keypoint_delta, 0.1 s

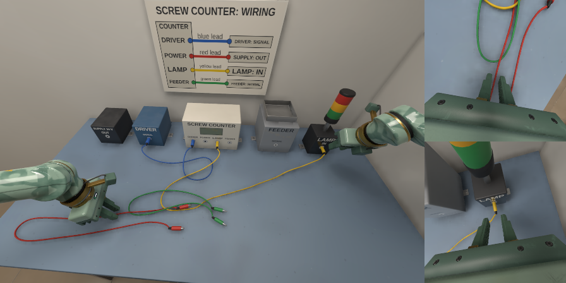R 431 442 403, 3 87 49, 100 1 -7, 26. L -304 539 216, 25 97 4, 16 -1 -99, 16. Base. Head 4 46. Camera 559, 0 72 69, 100 0 0

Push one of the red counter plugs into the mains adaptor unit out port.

L499504499500500501500500501 B500500500
